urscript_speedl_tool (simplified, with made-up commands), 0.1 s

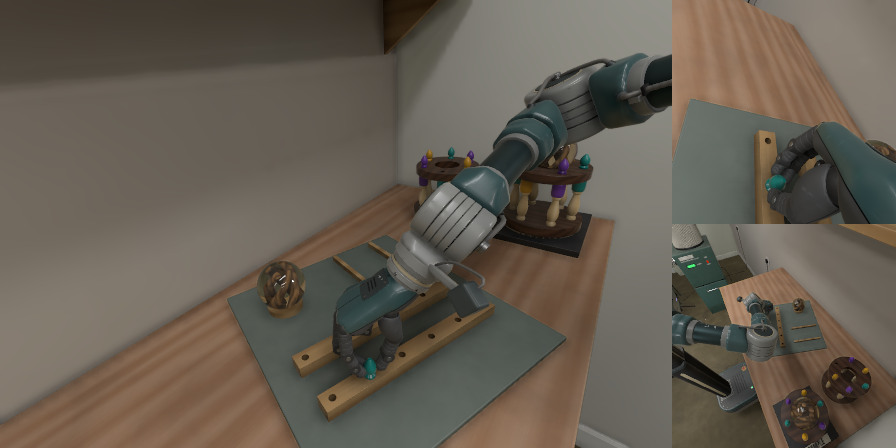R 11 368 314, -1 100 0, -100 -1 -4, 12, tips 15 31 124, 24 58 125, 6 56 125, -10 40 66, -21 39 59. Base. Camera 421, -4 44 90, 100 9 0

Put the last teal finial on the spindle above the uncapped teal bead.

speedl(in_tool([0.000, 0.000, -0.069, 0.00, 0.00, 0.00]), a=5)
rq_move(255)
set_thumb([0.000, 0.000, 0.000])
set_index([0.000, 0.000, 0.000])
set_middle([0.000, 0.000, 0.000])
set_ring([0.000, 0.000, 0.000])
set_little([0.000, 0.000, 0.000])
set_base([0.000, 0.000, 0.00])
